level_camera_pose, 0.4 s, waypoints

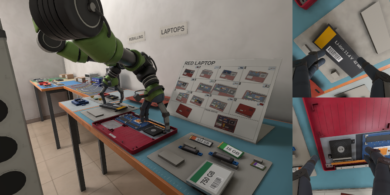R 22 247 592, 0 100 0, -63 0 77, 117, tips 0 -68 146, 12 66 147, -12 66 147. L -210 237 925, 2 100 0, -100 2 -6, 79, tips 0 49 146, 12 -47 147, -12 -48 147. Base. Camera 1089, -1 24 97, 100 5 0
R506562398500600500437500577117t500500500i500500500m500500500 L448559481502600500400502494079t500500500i500500500m500500500 B500500500

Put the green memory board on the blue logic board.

R513560392503600503457499590085t500517500i500483500m500483500 L448559481502600500402502519080
